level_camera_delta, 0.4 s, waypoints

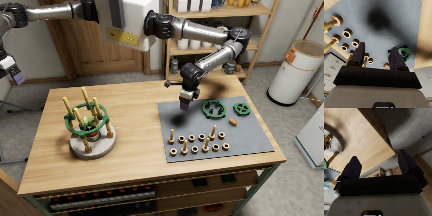R -638 601 727, 0 100 0, -92 0 40, 94. L 135 731 719, 0 100 0, 43 0 90, 61. Base. Camera 882, 2 73 68, 100 -2 0

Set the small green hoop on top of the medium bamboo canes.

R500500500 L639582543500523500500 B500500500
